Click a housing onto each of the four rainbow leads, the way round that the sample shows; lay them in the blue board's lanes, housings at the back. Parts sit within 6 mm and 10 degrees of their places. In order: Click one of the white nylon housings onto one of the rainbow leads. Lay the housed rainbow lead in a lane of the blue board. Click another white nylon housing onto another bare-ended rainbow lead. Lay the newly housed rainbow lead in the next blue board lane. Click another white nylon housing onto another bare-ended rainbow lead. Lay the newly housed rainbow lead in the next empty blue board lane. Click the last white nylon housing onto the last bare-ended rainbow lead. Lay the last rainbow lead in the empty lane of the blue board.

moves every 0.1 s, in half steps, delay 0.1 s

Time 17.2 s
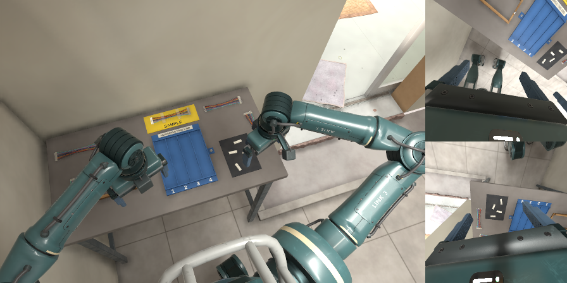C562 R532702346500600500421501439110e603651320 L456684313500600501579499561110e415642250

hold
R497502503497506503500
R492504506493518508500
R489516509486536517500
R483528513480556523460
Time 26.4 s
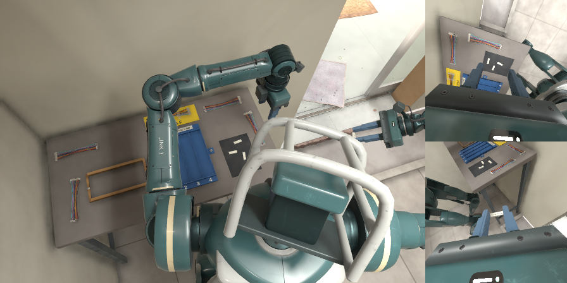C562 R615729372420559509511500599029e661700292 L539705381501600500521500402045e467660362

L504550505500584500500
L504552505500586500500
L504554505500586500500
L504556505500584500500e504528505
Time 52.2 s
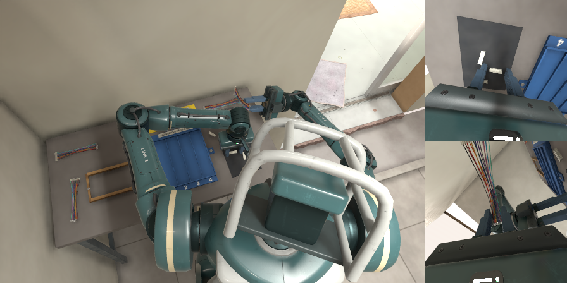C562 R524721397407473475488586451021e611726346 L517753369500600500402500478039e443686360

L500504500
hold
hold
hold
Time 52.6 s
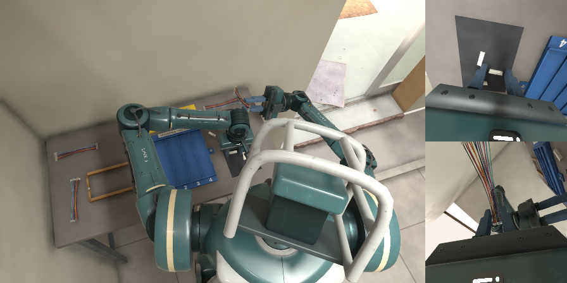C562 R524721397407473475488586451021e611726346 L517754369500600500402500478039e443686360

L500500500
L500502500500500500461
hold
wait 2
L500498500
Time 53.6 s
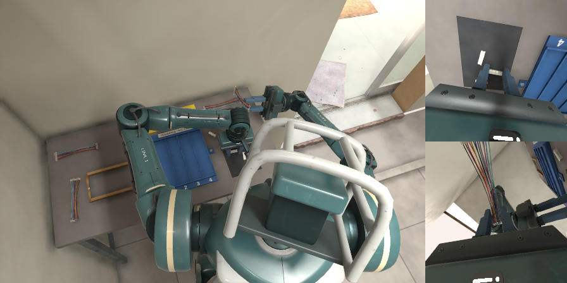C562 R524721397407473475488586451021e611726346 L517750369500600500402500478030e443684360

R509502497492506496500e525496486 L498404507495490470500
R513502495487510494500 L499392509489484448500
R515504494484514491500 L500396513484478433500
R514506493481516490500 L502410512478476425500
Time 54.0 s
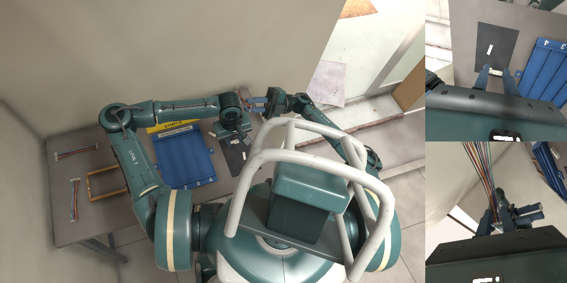C562 R527721396405474482488584447021e618726342 L516730371526597497408524470030e427681351

R512504493482516492500 L505422513475476422500e413540428
R510502492482516492500 L507432514473478422500
R507500491480516492500 L513438517469480424500
R504500488480516492500 L515446518468482425500
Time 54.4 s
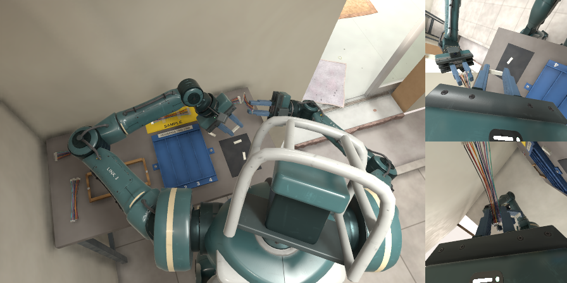C562 R529722395402479497486577437021e627725335 L517714374574567491439560449030e413690338

R494492485481516494500 L524454523468486426500
R484484480483514496500 L531466527471490434500e512570491
R476480481490508497500 L536488523480496458500
R475480486 L532504518491498482500
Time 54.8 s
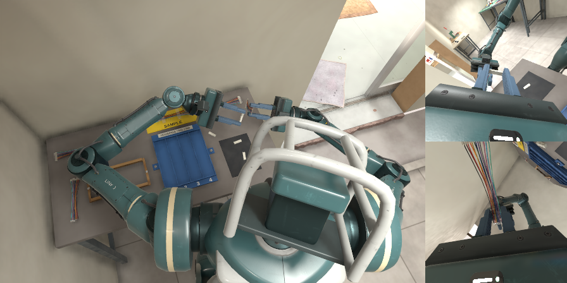C562 R527720391402483510482569430021e632725332 L522705379597522488476569431030e414704335

R484486491 L520506508
R492496496500500500500 L507504502
hold
hold
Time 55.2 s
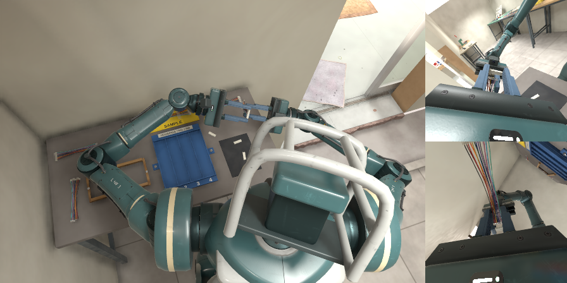C562 R524717390402484510481568429021e632724333 L526706380598518488479568430030e416705337

hold
L500502504511504500500
L499506509519506499500
L500508511
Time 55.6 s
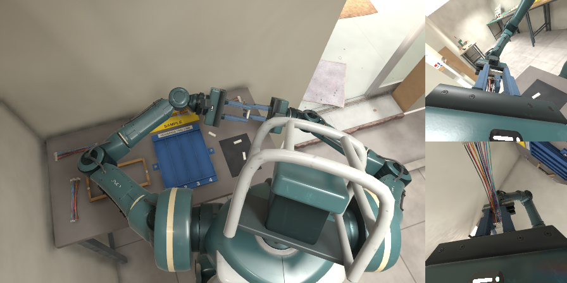C562 R524717390402484510481568430021e632724333 L525706381597519487478573435030e417706337

L500506506
L497504503
hold
L501500502
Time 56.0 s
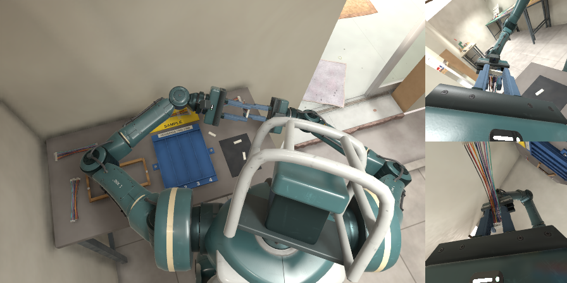C562 R524717390402484510481568430021e632724333 L525708382597519487478574436030e417707337

hold
L503500503496500500500
L501500504492498501500
L499500503488498502500
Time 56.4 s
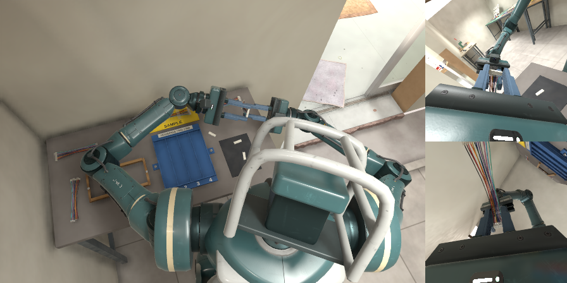C562 R524717390402484510481568430021e632724333 L525707383597518487478572434030e418707338

R500500500 L499502503490498502500
L499502503494498500500
L500502500
hold
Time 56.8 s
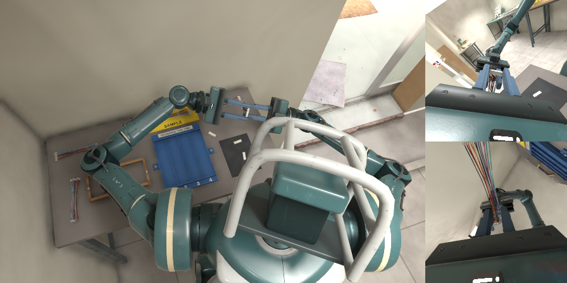C562 R524717390402484510481568430021e632724333 L525708383598518487478568430030e418707338

hold
L499502503500502500500
L498506505
R499496496 L498508507
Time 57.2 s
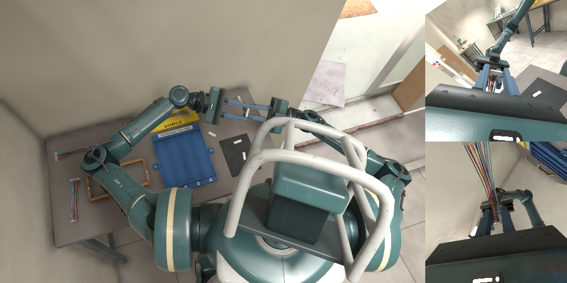C562 R524718390402484510481568430021e632724333 L525708383597518487478568431030e418707338

R497490493501496502500 L496508508500498500500
R493486488501494504500 L495508508501496502500
R493484486 L495510510
L496512512
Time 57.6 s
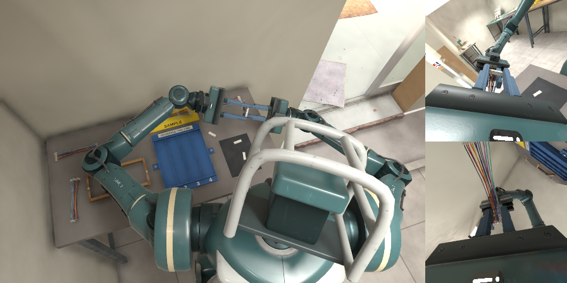C562 R524718390402484510482568429021e632724333 L525708383598517486478569431030e418707338

hold
hold
hold
hold
R499496498501498502500 L500506506503496503500
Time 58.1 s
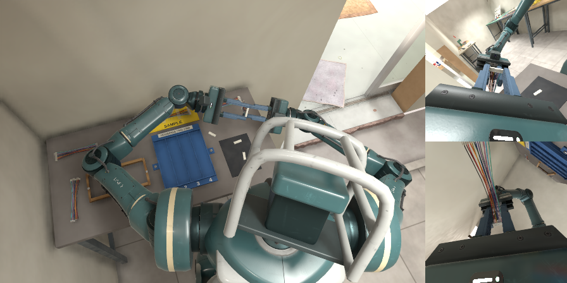C562 R524717389402484510482568429021e632724333 L525709384598518486478569431030e418708338

R503502503500500500500 L502506506506496504500
R504504505500502500500 L503504503e496490501
hold
hold
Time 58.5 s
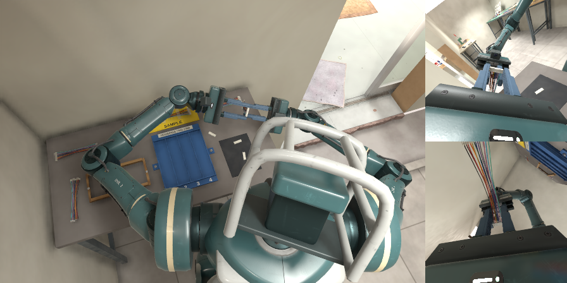C562 R524717390402484511481568429021e632724332 L525709385597520489478570432030e418706338

R501502502
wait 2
R501500502 B500500501
B499498508
B496496522
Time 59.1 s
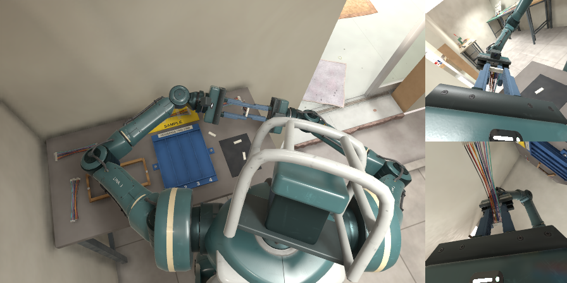C562 R524718390402484510481568429021e632724333 L525709385597520489478570432030e418706338

B493493538
B491490552
B489487563
B488486570
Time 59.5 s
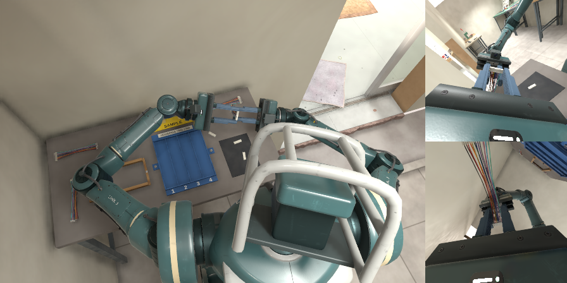C562 R514718386401484498490568428021e628724340 L515709381598520501487570430030e415706325

B488486573
B488486572
B489487566
B490488557
